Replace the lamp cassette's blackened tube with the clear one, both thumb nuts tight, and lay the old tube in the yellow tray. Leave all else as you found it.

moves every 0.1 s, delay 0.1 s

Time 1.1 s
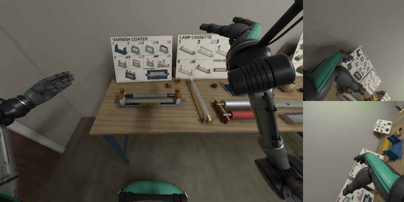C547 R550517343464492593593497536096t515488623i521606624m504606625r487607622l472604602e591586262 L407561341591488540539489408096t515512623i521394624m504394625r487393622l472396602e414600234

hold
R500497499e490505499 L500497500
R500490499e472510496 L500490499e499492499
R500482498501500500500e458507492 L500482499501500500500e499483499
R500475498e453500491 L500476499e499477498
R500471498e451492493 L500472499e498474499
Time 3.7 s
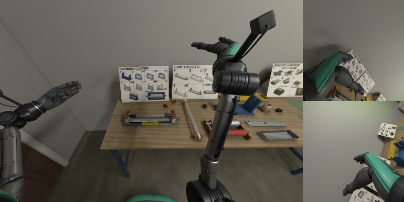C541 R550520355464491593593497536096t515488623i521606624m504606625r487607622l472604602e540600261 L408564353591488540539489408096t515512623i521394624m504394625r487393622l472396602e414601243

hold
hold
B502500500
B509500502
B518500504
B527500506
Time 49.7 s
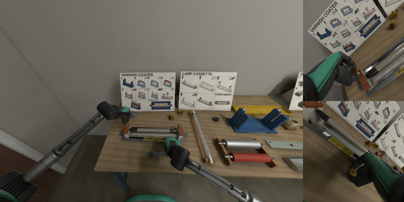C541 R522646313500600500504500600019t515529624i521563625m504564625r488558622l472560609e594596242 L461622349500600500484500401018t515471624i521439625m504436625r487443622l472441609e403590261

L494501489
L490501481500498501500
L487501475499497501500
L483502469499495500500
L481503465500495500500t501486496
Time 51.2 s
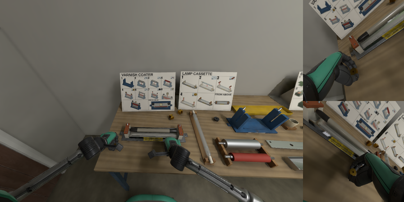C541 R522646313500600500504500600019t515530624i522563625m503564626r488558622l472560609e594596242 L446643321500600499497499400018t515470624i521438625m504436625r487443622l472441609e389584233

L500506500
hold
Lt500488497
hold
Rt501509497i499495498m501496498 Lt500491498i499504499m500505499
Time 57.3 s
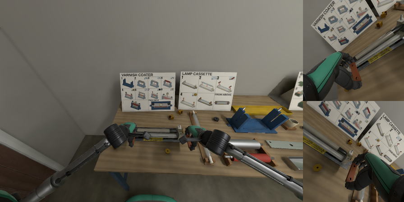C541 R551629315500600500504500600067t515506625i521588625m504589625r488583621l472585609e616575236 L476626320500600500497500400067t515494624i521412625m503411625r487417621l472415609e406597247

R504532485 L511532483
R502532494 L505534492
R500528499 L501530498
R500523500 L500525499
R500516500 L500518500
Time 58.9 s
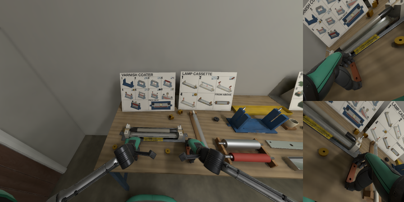C541 R552646311500600500504500600071t515504624i521590625m504590625r488584621l472586609e613579231 L479645315500600500497500400071t515496624i521410625m503410625r487416621l472414609e408599241

R500483500t500497500i500504500m500503500r500504500l500503500 L500484501t500504500i500496500m500496500r500496500e497498505
R500477500r500506500l501502500 L500476500m500498500r500494500l501497500e497497507
R500475499r500507500l501505499 L500474500i500499500r500493500l501495499
R500482500 L500482500
R500492500l500504499 Ll500496499
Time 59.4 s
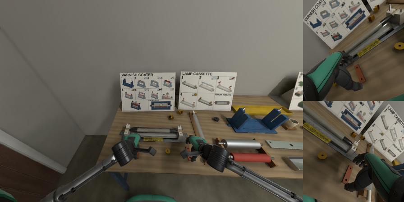C541 R552638311500600500504500600077t515501624i521594625m505593625r487591622l473591608e616576232 L479636315500600500497500400078t515500624i521407625m503407625r487409621l473409608e407598243

Rl500502499 L500499500
Lm501500500
R500498500501499500500t500503500i500496500m499497500r500497500l500498501 L499499500t500497500i500503500m501503500r500503500l500503501
R500491500504499501500t500508500i500491500m499492500r500491500l499493501 L499494500500500497500t500495500i500505500m500505500r500506500l500505502
R500482500507498503500t500512500i500487500m500488500r500488500l499488501 L498488500500499493500t500495500i500505500m500505500l499505501
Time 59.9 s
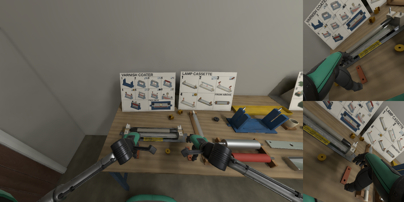C541 R552636311500600500504500600077t515501624i521593625m504593625r487593621l473592608e616575232 L479634315500600500497500400078t515500624i521407625m504407625r487407621l473408608e407598243

R498474502510495506500t500512500i500487500m500488500r500488500l500488500 L496483501499498490500t500495500i500505500m500505500r500506500
R495472506512492508500t500511500i500487500m500488500r500488500l500490500e517467498 L494479502497498488500t500495500i500505500m500505500
R491476512512489508500t500510500i500495500m500495500r500495500l500495500 L490479505495497487500t500498500i500501500m500501500
R488483518510487508500t500502500i500495500m500495500r500495500l500497500 L486482507493497487500t500493500i500504500m500502500
R484492524507485508500t500502500m500496500r500497500 L482486508491497488500t500499500i500501500
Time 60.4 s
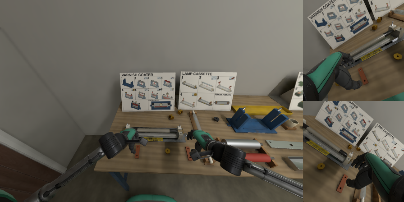C541 R548623315487598518492481598042t515519625i521575625m504576625r487576622l472576609e623562231 L476625316520598495501495400063t515493624i521414625m504414625r487415621l472413609e400594241

R481498528506484508500i500499500m500499500l500499500 L480489509490497489500t500493500i500504500m500503500
R476499527508485508500t500507499i500497500m500499500 L477491509491497488500t500501500i500499500m500501500
R474498523510486509500t499500500i499500500 L475492508494497487500i500499500
R471497517512488510500t500505499i500497499m500497499 L475494505497497486500m500499500
R469496512513491511500t500499500i500501500m500499500 L476495503501497485500
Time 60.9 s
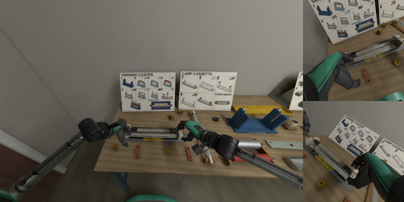C541 R538622326470592524473468591036t515522624i521572625m504574625r487573622l472575609e620569235 L467620319539591484503482402058t515489624i521416625m504416625r487415621l472413609e394588239

R467495507514495511500 L477496502504497485500
R467496504515499511500 L477497501505496486500
R468498501515504510500 L478498501506496486500
R471501500515508508500 L477498500506496486500
R474503499513512507500 L476499500506497487500
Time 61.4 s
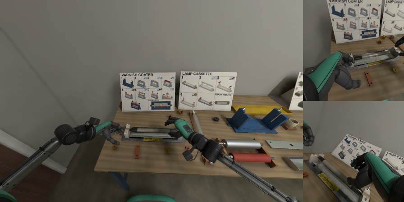C541 R521620331452577542475442577036t515521624i521573625m504573625r487573622l472575609e606588229 L457617321561579491503486401060t515490624i521416625m504416625r487415621l472413609e387581225

R477506500512513506500 L476499500506497488500
R479510501510513505500 L477500500505497490500
R481513504508511504500 L478501499504497492500
R485515506505507503500 L481501499503497494500
R489515507 L485500499503498495500e504500490
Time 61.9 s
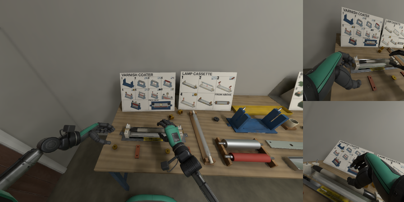C541 R510623332456562565496426567036t515521624i521573625m504573625r487573622l472575609e567604210 L445616321576565502507495400060t515490624i521416625m504416625r487415621l472413609e389579214

R495510505501502501500 L492500499
hold
R500500500500500500500
hold
R500499500
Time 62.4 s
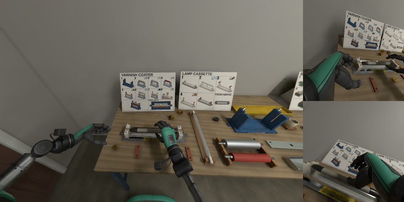C541 R507627334458560568499424565036t515521624i521573625m504573625r487573622l472575609e557605209 L441616321578562505508498400060t515490624i521416625m504416625r487415621l472413609e390579211

R499501500
R498508502
R496517505500499500500
R494521508
R492521510500499501500
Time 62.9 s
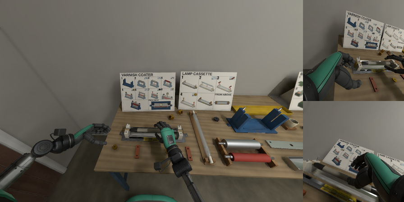C541 R505631336457560568498424565036t515521624i521573625m504573625r487573622l472575609e555606212 L441616321578562505508498400060t515490624i521416625m504416625r487415621l472413609e389579211

R492517511
R493513510
R496507506
hold
hold
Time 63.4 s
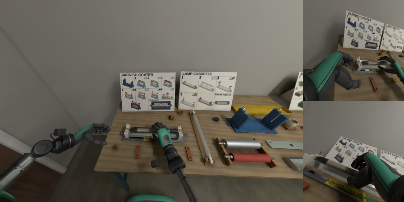C541 R502638340456559568498424565036t515522624i521573625m504573625r487573622l472575609e551607216 L441616321578562505508498400060t515490624i521416625m504416625r487415621l472413609e389579211

hold
Rt499501500i500498500m500497500r500497500l500497500
Rt499507500i500492500m500492500r500492500l500492500
Rt499511500i500488500m500488500r500488500l500488500
Rt500510500i500488500m500488500r500488500l500488500
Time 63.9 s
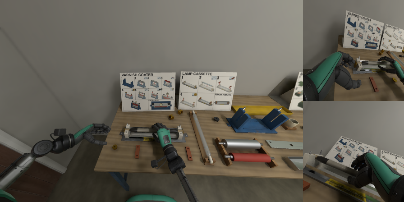C541 R502638340456560567498425566023t515528624i521566625m504566625r487566622l472568609e551607216 L441616321578562505508498400060t515490624i521416625m504416625r487415621l472413609e389579211

Rt500509500i500497500m500495500r500495500l500495500
Rt501502499i500498499m500500499r500497500l500497500
Rt501510497i499495498m500499498
Rt502516494i499491497m501496497r500497499
Ri499490497m501495498
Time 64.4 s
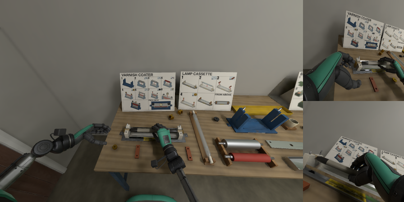C541 R502638340456559567498424565019t515530624i521564626m504564625r487561622l472562609e551607216 L441616321578562505508498400060t515490624i521416625m504416625r487415621l472413609e389579211

Rt501517495i500488497m500493498r501496499l501498500
Rt501517495m500493498r501497499
hold
Rl500498499
R500499500
R500492500
